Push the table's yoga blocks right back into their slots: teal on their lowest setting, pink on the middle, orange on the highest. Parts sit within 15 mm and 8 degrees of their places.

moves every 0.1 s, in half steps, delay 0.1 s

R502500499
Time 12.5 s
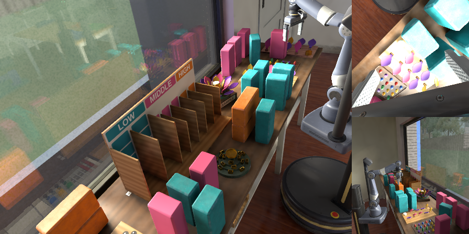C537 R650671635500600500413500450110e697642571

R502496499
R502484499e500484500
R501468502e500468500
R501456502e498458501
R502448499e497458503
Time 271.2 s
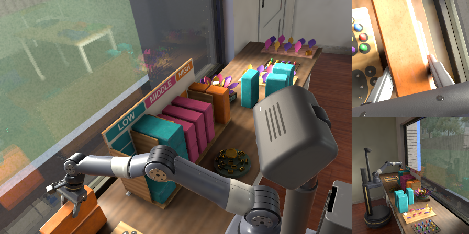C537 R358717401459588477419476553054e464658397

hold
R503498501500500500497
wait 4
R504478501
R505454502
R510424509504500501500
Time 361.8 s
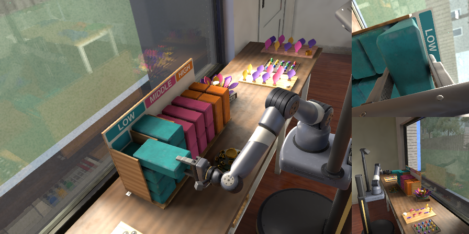C537 R470700435417505556496400503054e573649446

R436506547
R443506542
R457508533
R474508522
R491506510500500500540
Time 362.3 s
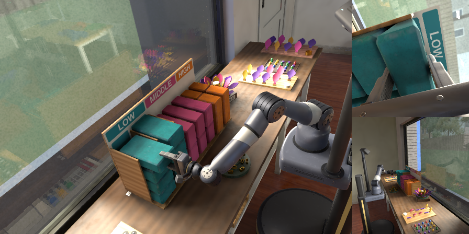C537 R453703447417505556496400503054e564656452

R499502503500500500540
R501500502500500500540
R503498501500500500540
R503498501500500500532
hold
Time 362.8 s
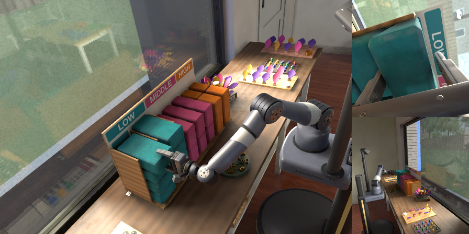C537 R451704448417505556496400503083e563657452

hold
hold
R504498501
R516498492
R530498483
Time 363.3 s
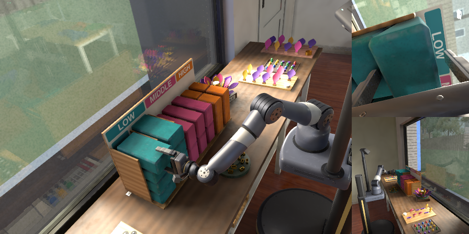C537 R451704448417505556496400503106e563657452

R540496477
R542492474
R528470483
R508452497
R486456514
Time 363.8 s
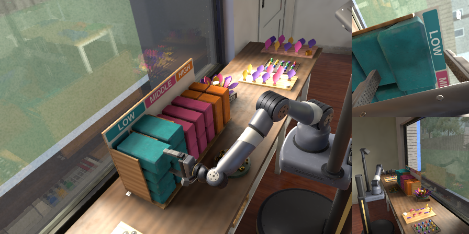C537 R460701442417505556496400503106e568653450

R471474521
R467488525
R468496524
R476498522
R484498514
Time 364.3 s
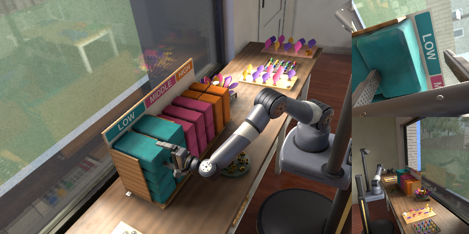C537 R452695448417506556495400503106e565653454

R492498507
hold
R501498502
hold
R503498501
R513492495
R525482487
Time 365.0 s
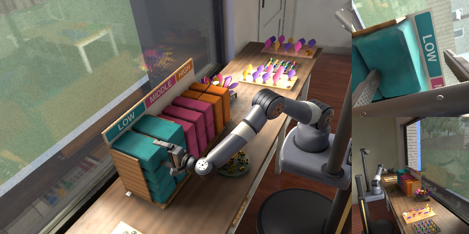C537 R451695449417506556495400503106e564653454

R535464479
R540448475
R544438474
R540444475
R531456480
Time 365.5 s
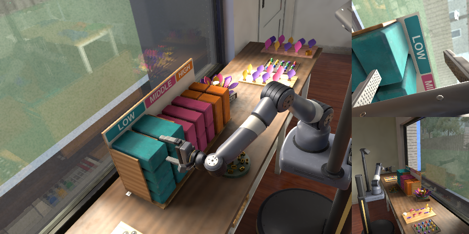C537 R460683442417505556496400503106e572646453

R521470488
R511486496
hold
hold
hold
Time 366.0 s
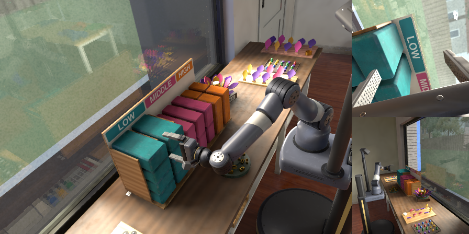C537 R464678439417506556496400503106e576642453

hold
hold
hold
hold
hold
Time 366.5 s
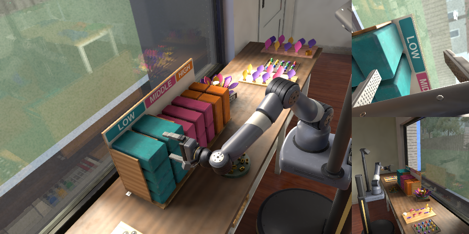C537 R464678440417505556496400503106e576642453

hold
hold
hold
hold
hold
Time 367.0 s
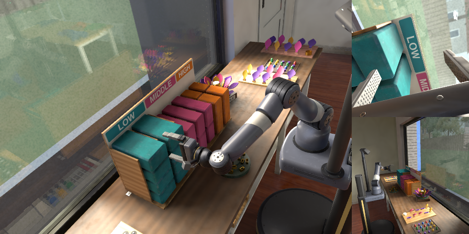C537 R464678440417505556496400503106e576642453

done
